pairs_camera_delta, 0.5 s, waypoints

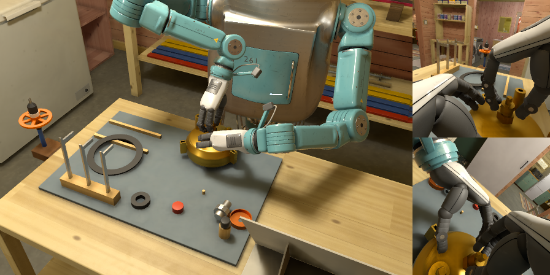R 19 -33 1112, -1 77 64, -55 53 -65, 24, tips 14 26 124, 21 65 125, 4 66 125. L 26 7 1100, -25 6 97, 96 -8 26, 66, tips 15 -6 124, 21 -87 125, 4 -87 125. Base. Camera 792, 1 -77 -64

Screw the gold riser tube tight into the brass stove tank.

R: position x=+0 y=-2 z=+2 rotation rx=+0.9 ry=-44.9 rz=-36.8 grip=+2 thumb thumb_x=+0 thumb_y=-1 thumb_z=+0 index index_x=+0 index_y=+3 index_z=+0 middle middle_x=+1 middle_y=+1 middle_z=+0 | L: position x=+1 y=+5 z=+5 rotation rx=-0.1 ry=+0.2 rz=-0.5 grip=-15 thumb thumb_x=-6 thumb_y=-4 thumb_z=+0 index index_x=+0 index_y=+0 index_z=+0 middle middle_x=-1 middle_y=+5 middle_z=-1 | base forward=+0 left=+0 turn_left=+0.0
